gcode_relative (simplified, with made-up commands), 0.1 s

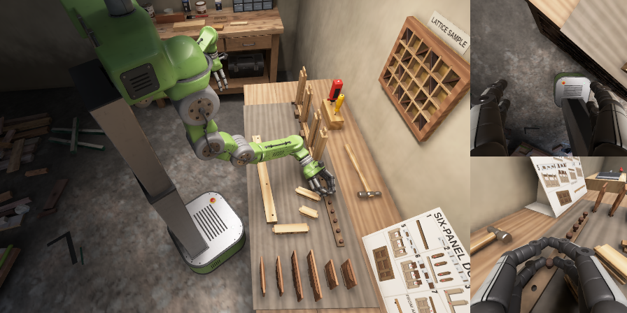R 475 -481 63, 1 -91 -42, -100 -2 0, 0, tips 19 -6 145, 18 5 146, -18 14 146, -18 -12 146. L 426 315 230, 0 0 -100, 0 -100 0, 126, tips 18 74 147, 18 -74 147, -18 -74 147, -18 74 147. Base. Camera -102 -699 989, 31 54 -78, 81 -58 -8

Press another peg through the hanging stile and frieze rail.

G4 P0
